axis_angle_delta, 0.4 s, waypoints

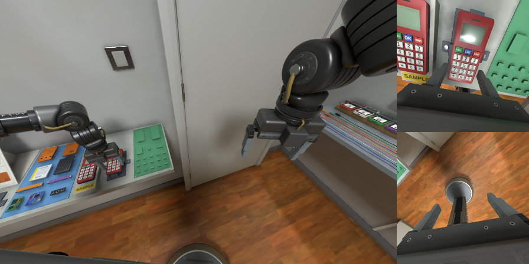R 354 -158 320, 0 0 -100, 0 -100 0, 110. L 449 437 49, 0 0 -100, 41 -91 0, 69. Camera 133 6 594, 72 5 -69, 7 -100 0

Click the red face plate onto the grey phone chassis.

right position: 0.0 0.0 0.0
left position: 3.1 1.4 0.5
